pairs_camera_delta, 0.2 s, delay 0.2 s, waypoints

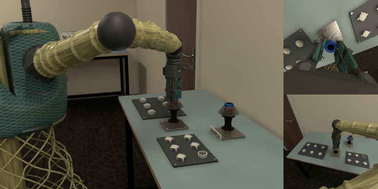R 147 4 1424, 2 96 29, -54 25 -80, 35. Base. Camera 564, -3 -96 -28

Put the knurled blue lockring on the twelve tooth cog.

position x=+0 y=+0 z=+0 rotation rx=+0.1 ry=-0.5 rz=-0.5 grip=+13 | base forward=+0 left=+0 turn_left=+0.0
